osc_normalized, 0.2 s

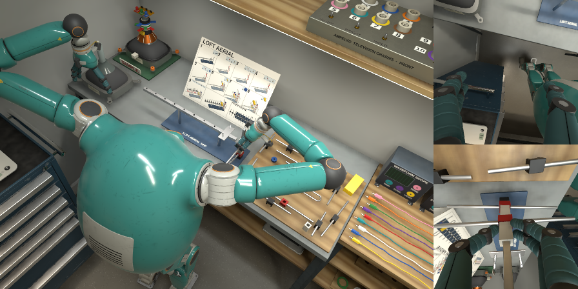R 411 -167 110, 3 38 -92, -99 12 2, 20, tips 0 -20 145, 12 16 143, -12 19 146. L 214 377 333, 0 0 -100, 0 -100 0, 126, tips 0 75 145, 12 -74 147, -12 -74 147. Base. Camera -432 -409 1186, 57 24 -78, 46 -89 6

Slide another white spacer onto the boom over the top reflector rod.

[0.000, 0.000, 0.000, 0.000, 0.000, 0.000, 0.58, 0.000, 0.000, 0.000, 0.000, 0.015, 0.008, 0.000, 0.000, 0.000, 0.000, 0.000, 0.000, 0.000, 0.000, 0.000, -1.00, 0.000, 0.000, 0.000, 0.000, 0.000, 0.000, 0.000, 0.000, 0.000, 0.000, 0.000, 0.000]
